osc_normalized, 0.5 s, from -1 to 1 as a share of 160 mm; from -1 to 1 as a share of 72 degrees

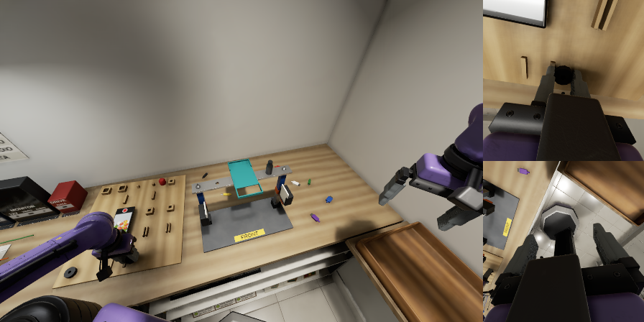R 407 -288 357, 0 0 -100, -34 -94 0, 94. L 242 443 32, 0 0 -100, 41 -91 0, 29. Base. Camera 130 19 684, 71 17 -69, 23 -97 0

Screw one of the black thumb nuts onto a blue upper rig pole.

[0.000, 0.000, 0.000, 0.000, 0.000, 0.000, -1.00, 0.049, -0.039, 0.173, -0.002, -0.001, 0.007, 1.00, 0.000, 0.000, 0.000]
